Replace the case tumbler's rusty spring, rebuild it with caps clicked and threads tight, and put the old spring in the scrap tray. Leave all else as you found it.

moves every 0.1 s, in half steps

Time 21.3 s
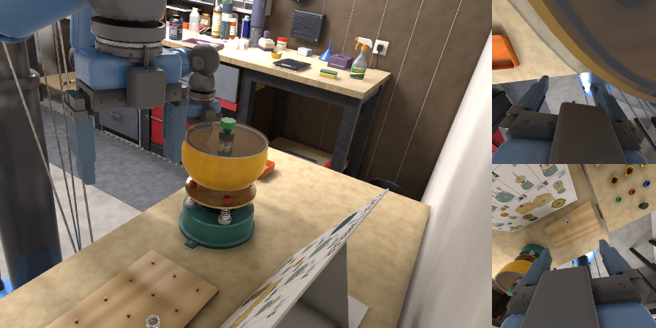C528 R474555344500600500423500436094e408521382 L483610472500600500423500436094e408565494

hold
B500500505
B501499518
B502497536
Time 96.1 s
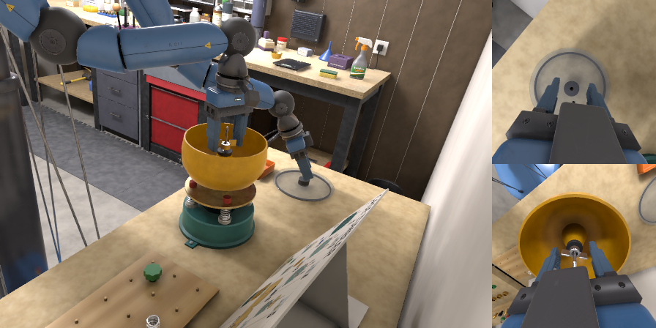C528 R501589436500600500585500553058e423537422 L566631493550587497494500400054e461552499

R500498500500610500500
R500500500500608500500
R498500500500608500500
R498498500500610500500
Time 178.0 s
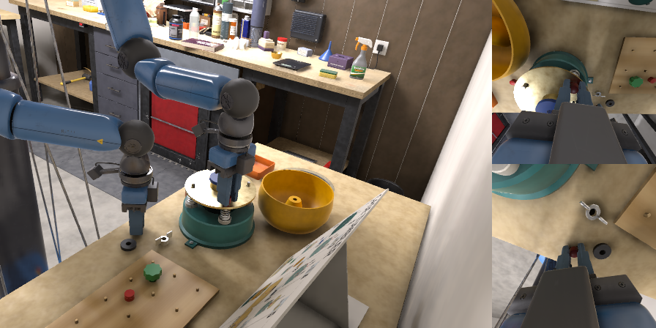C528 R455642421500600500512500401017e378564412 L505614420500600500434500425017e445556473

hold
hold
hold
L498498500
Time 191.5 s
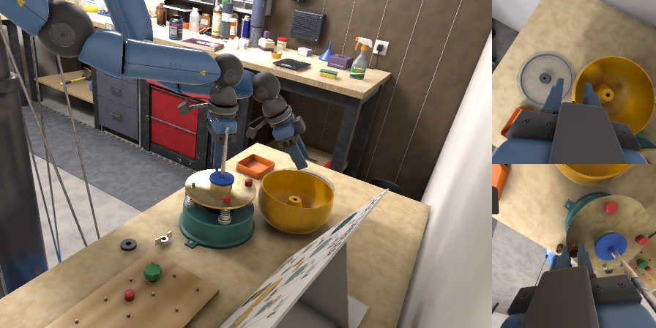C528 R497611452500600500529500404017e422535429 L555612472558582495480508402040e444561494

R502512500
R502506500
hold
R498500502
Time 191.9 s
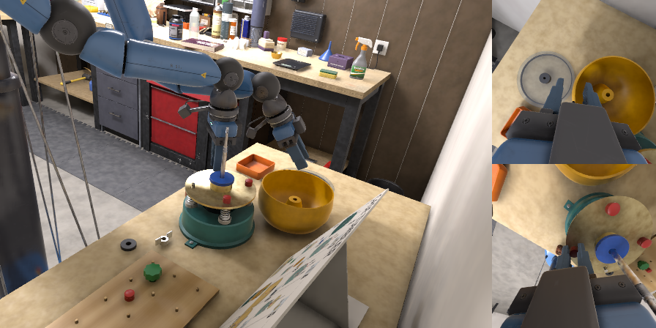C528 R498612452500600500529500404017e423534430 L555612472558582495480508402040e444561494

hold
R496502499 L500500500
L500512500
R498502498 L500526502
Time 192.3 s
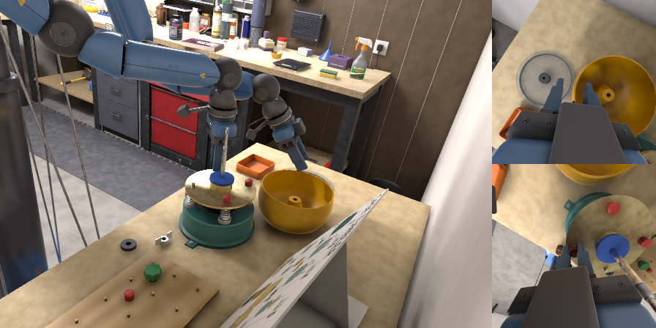C528 R497612452501600500529500404017e423535429 L556614472557582495480508402040e444561494

R501504496 L500534502
R502504498 L500536500
R500502500 L498530500
L498518500
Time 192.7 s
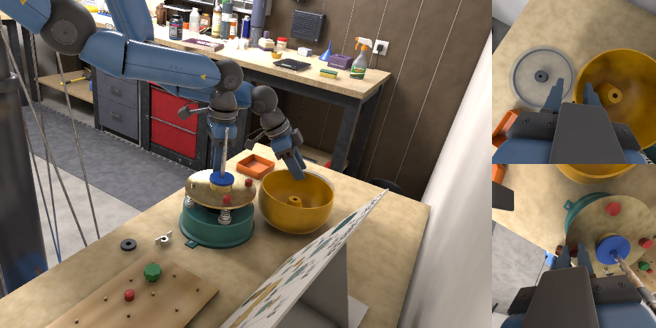C528 R498613452500600500529500404017e423534429 L555621472557582495480508402040e445560494

R500500502 L500508500
R500500502
hold
L500500500500500500460
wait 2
L498498500
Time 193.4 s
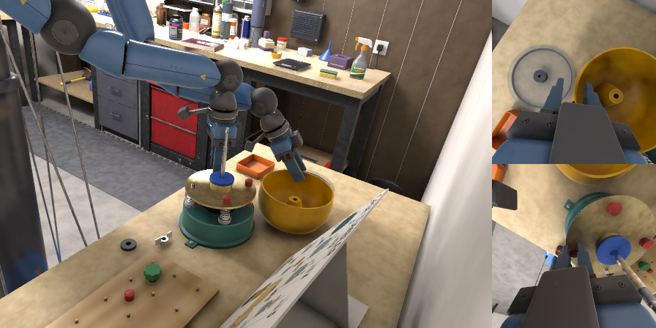C528 R498613452500600500529500404017e423534430 L556622472558582495480508402040e445560494

hold
hold
hold
hold
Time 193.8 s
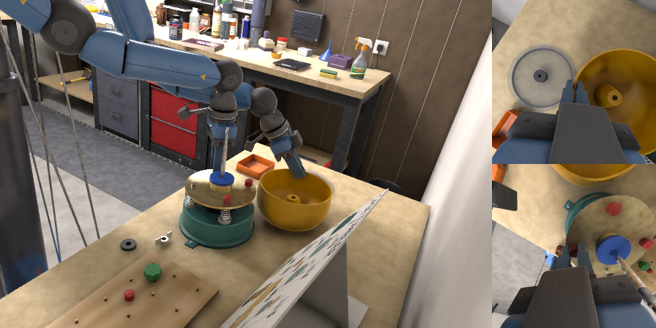C528 R498613452500600500529500404017e423534430 L555622472557582495480508402006e445560494

hold
L500496500498500500500
hold
L500498500
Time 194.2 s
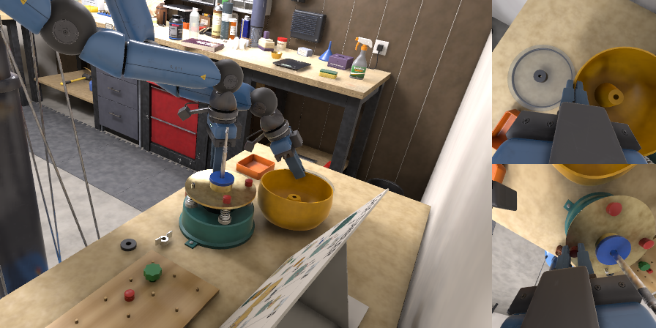C528 R498613452500600500529500404017e423534430 L555622472557582495479508402006e445560494

hold
R500500500
R498506500
R498512500
R500516500
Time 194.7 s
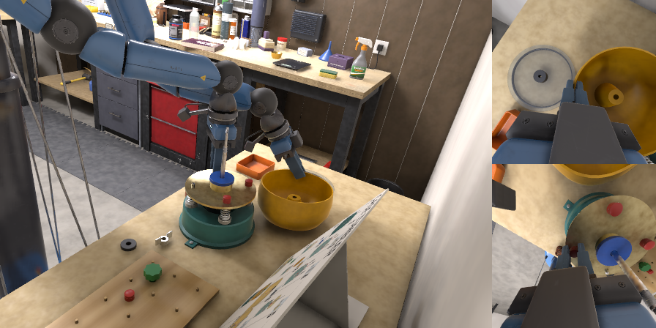C528 R498614452500600500529500404017e424534430 L556622472558582495479508402006e445560494

R498520500
R498524500
R498526500
R500526500
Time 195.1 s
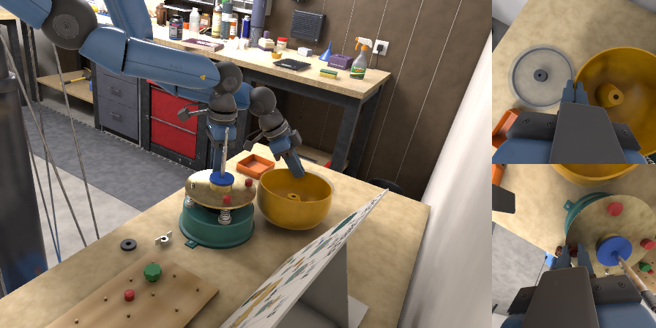C528 R498614452500600500529500404017e425532430 L555622472558581495479508402006e445560494

hold
hold
R498510500
R498498500502500500500
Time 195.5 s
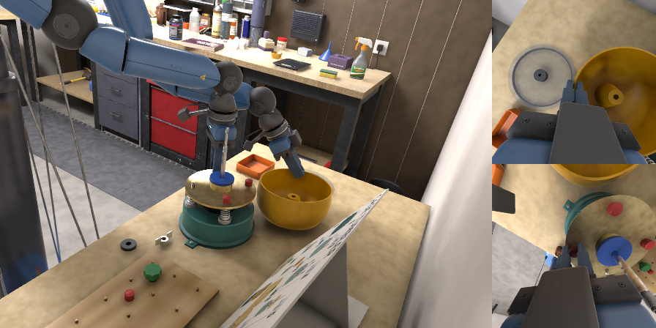C528 R498614452501600500529500404017e424533430 L555622472558581495479508402006e445560494

R498494500
L498496500
hold
hold
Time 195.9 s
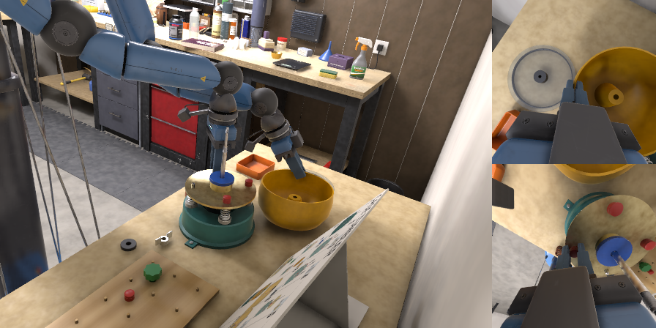C528 R498614452500600500529500404017e423535429 L556622472557582495480508402006e445560494

R500494500500500500519
hold
hold
hold
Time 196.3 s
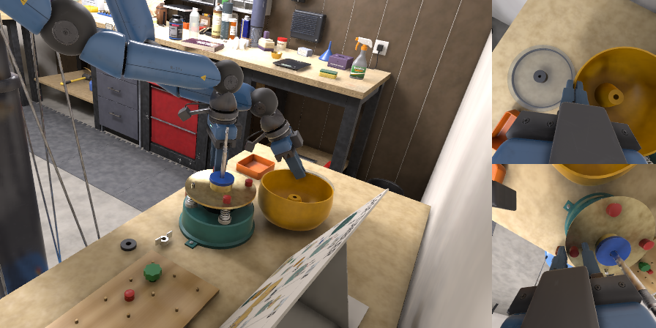C528 R498613452500600500529500404036e423534429 L556622472557582495479508402006e445560494

R496496499
R498484500
R500472502
R496466501
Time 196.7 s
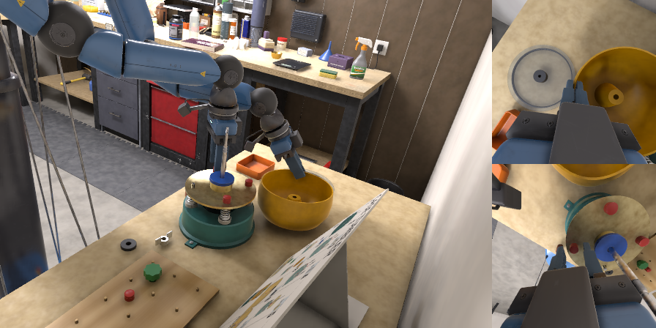C528 R498610452500600501529500404036e422536429 L556622472558582495479508402006e445560494

R488468499500502500500
R462474496500508500500
R430478491500512500500
R411480475500518500500
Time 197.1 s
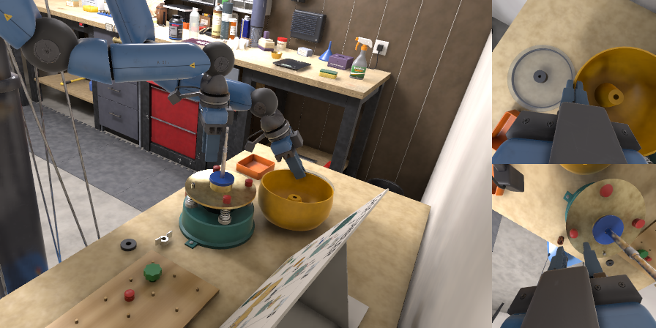C528 R490604451501600501524500403036e413545427 L556622472557582495479508402006e445560494

R400482459500522502500
R403488437500526502500
R413492416500528502500
R429498399500526502500
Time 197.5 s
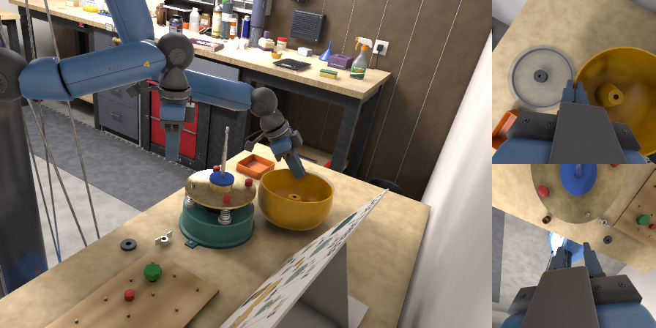C528 R472600440501600501508501400036e393558419 L555622472558582494479508402006e445560494

R445504390500526502500
R461510384500526502500
R474514378498524502500
R487522377498522500500
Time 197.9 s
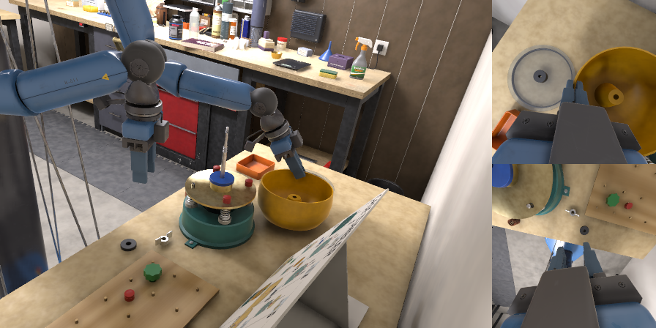C528 R461601416500600501489501401036e383563410 L556622472558582495479508402006e445560494

R497528379500520500500
R505538380500518502500
R512548384498516502500
R516560395498514500500
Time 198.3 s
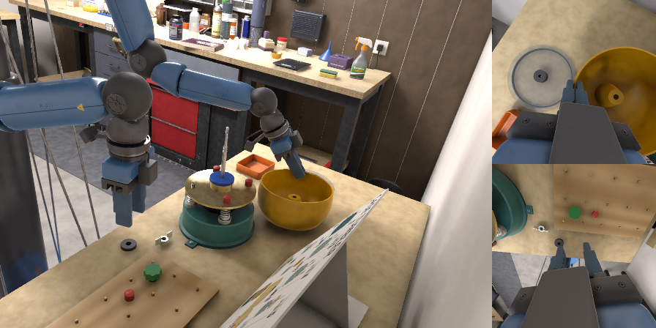C528 R461609390500600501474501403036e384562403 L555622472558582495479508402006e445560494

R519568410498510500500
R514570433498508500500
R509566459
R504552480
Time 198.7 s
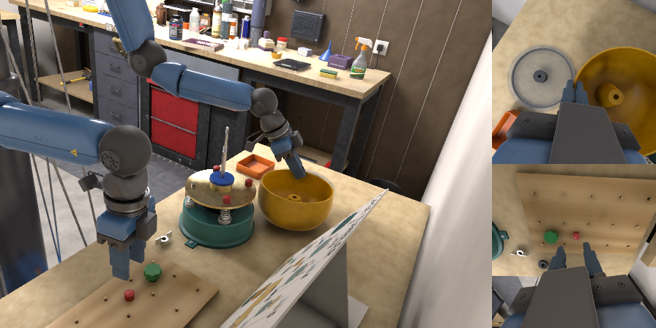C528 R464623373499600501467501406036e389560398 L556622472557582495479508402006e445560494

R502534492
R500516498
hold
hold
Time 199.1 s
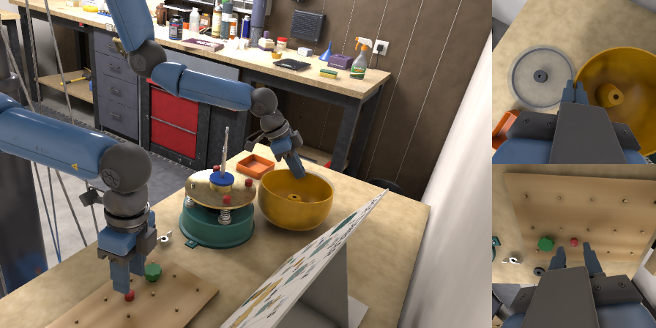C528 R465630371500600501467500406036e390559398 L556622472558582495479508402006e445560494

hold
hold
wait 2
R500512500500502500500
R500526500
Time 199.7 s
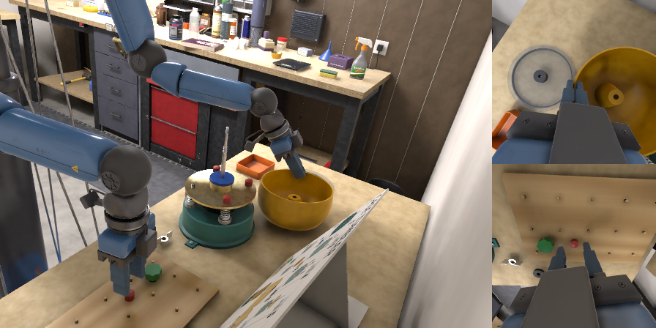C528 R465632371500600500466500406036e390559398 L556622472558582495479508402006e445560494

R500534500
R500536500
R498530500
R498520500
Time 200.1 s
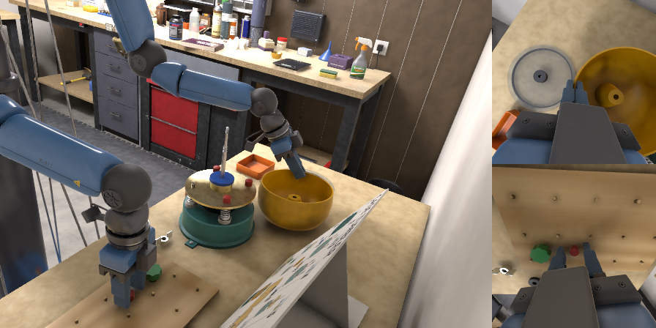C528 R465639371500600501466500406036e392558397 L556622472557582495479508402006e445560494

hold
R500500500
R500498500498500500464
hold
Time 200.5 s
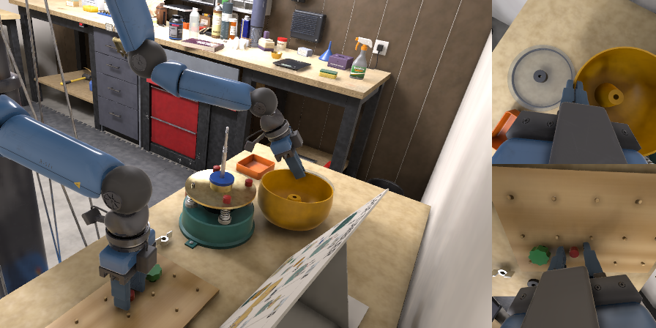C528 R465640371500600500466500406036e393558397 L556622472558582495479508402006e445560494

hold
hold
hold
hold
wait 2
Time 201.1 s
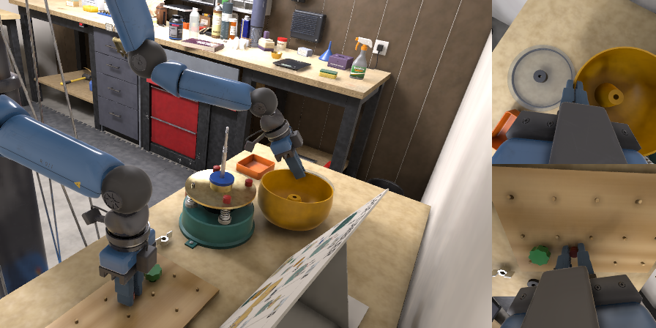C528 R465640371500600500466500406017e392558397 L556622472558582495479508402006e445560494

R500484500
R500468502
R505452517500494500500
R511440537500486500500
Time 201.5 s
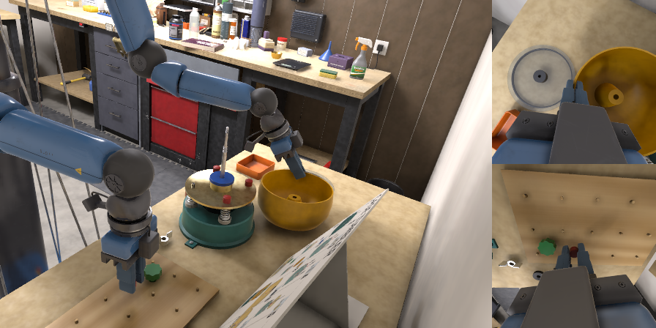C528 R466631374500600499470500405017e391559398 L556622472558582495479508402006e445560494

R520430561500478500500
R527426583502472500500
R532432599502472500500
R537442606500474500500
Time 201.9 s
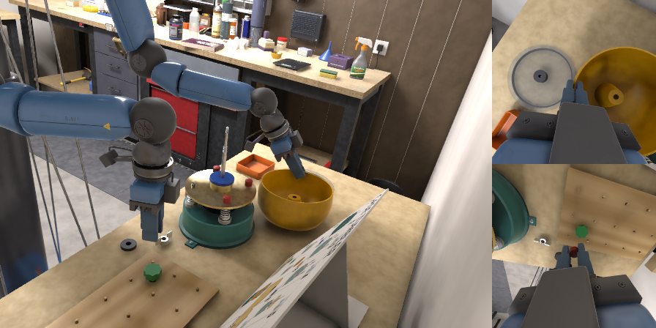C528 R472616393500600500489500401017e392559403 L556622472558582495480508402006e445560494

R538452610500474500500
R538460612502474500500
R538470610502476500500
R535480607500480500500
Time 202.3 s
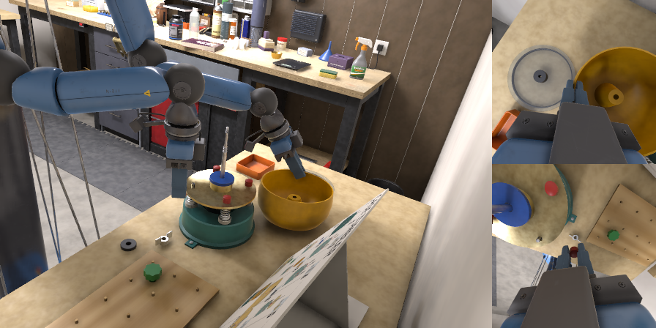C528 R480608417500600499508500400017e400556411 L556622472558582495480508402006e445560494

R532490592500484500500
R524498572500488500500
R515506546502492500500
R507510524502496498500
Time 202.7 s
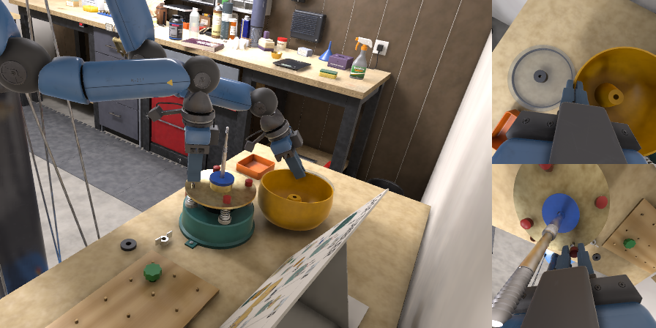C528 R485608431500600499516499401017e406551418 L556622472557582495479508402006e445560494

R502508509
hold
hold
hold
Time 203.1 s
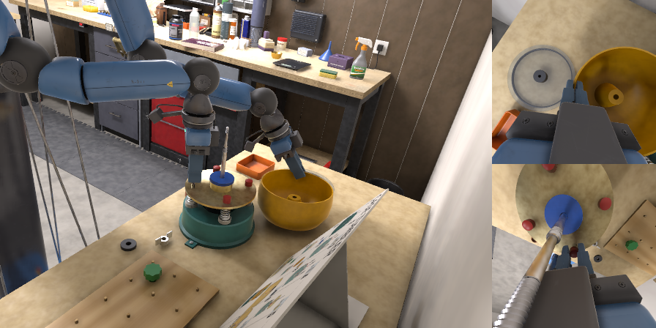C528 R485609432500600500516500401017e406551418 L556622472558582495479508402006e445560494

R498504500
R498508500498498502500
R500510500
R502508500500500500500
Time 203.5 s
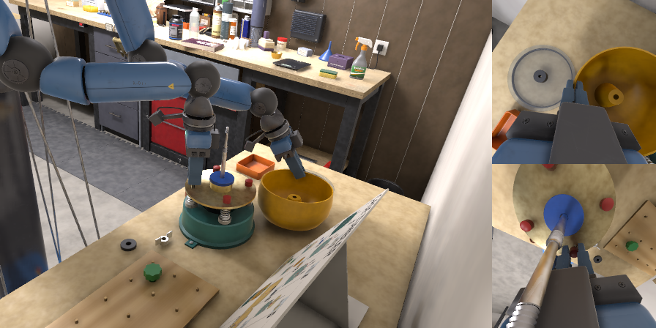C528 R486611432499600499517499402017e407551419 L556622472558582495479508402006e445560494

R500506500
R498502502
R496502501
hold
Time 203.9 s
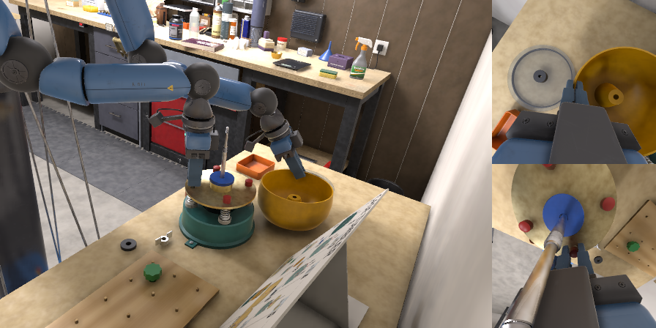C528 R485612432500600499517499401017e407551419 L556622472558582495479508402006e445560494

R496502497
hold
R500502498
R502502498
